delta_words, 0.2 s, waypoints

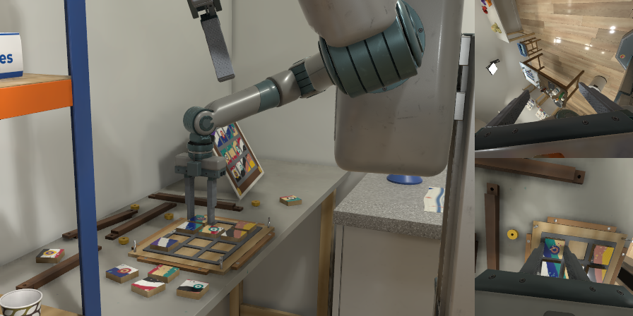R -94 509 1473, 0 100 0, 91 0 -41, 49. L -31 20 775, 22 64 -74, 20 71 67, 128. Base. Camera 539, 0 23 97, 100 -1 0

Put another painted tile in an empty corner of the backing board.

R right 1 down 1 tipaway 0 close 10 L left 1 B500500500
